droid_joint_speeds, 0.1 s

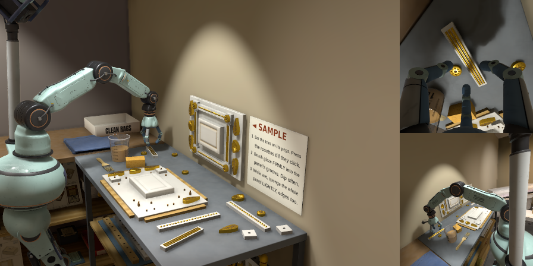R joints -17 55 65 -2 56 87, 610 191 66, 0 0 -100, 36 -93 0, 57, tips 0 -36 147, 32 18 146, -32 18 147. Torso joints 316. Base. Camera -236 -1882 755, 47 84 -27, 87 -49 1

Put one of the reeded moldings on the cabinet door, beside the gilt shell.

[0.00, 0.08, -0.04, 0.00, -0.04, 0.01, 0.60, 0.000, 0.000, 0.000, 0.000, 0.000, 0.000, 0.000, 0.000, 0.000, 0.000, 0.000, 0.000, 0.00]
